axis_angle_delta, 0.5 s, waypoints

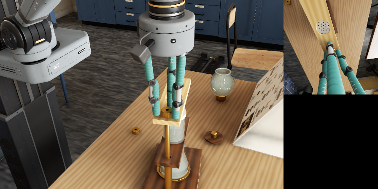R 615 -169 281, 0 0 -100, 80 61 -1, 33. Camera 835 -647 638, -43 74 -52, 88 48 -6

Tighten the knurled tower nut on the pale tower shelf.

position: 0.0 0.0 0.0; rotation: 0.20 0.27 0.94 0.1; gripper: 1.4
